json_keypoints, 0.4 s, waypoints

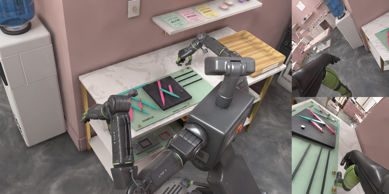R 496 -525 57, 0 0 -100, 62 79 0, 12, tips 17 27 106, 18 64 107, 6 43 74, -10 40 65, -21 39 59. L 344 372 357, 0 0 -100, -100 0 0, 96, tips 15 12 123, 21 -106 124, 4 -106 125, -13 -107 122, -28 -104 102. Base. Camera -244 932 1289, 41 -60 -69, -78 -62 7
{"right": {"points": [495.4, -525.9, 177.4, 485.7, -537.9, 57.3, 505.4, -512.9, 57.4], "thumb": [17.4, 27.0, 105.7], "index": [17.7, 64.1, 107.2], "middle": [6.4, 43.4, 73.7], "ring": [-10.1, 40.4, 65.4], "little": [-21.5, 39.3, 58.6]}, "left": {"points": [344.6, 372.1, 476.8, 286.5, 372.1, 356.9, 402.5, 372.1, 356.8], "thumb": [15.0, 12.0, 123.1], "index": [21.1, -105.6, 124.2], "middle": [4.0, -106.2, 125.3], "ring": [-12.6, -106.9, 121.5], "little": [-28.2, -104.4, 102.2]}, "base": [0.0, 0.0, 0.000]}

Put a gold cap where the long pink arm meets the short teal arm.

{"right": {"points": [496.8, -531.5, 122.5, 486.3, -543.0, 2.5, 508.2, -519.7, 2.6], "thumb": [17.1, 28.0, 105.9], "index": [17.4, 65.3, 107.6], "middle": [6.3, 43.2, 73.9], "ring": [-10.6, 40.5, 66.1], "little": [-21.4, 39.3, 59.2]}, "left": {"points": [344.6, 372.2, 476.7, 286.5, 372.2, 356.8, 402.5, 372.2, 356.7]}, "base": [0.0, -0.2, 0.000]}
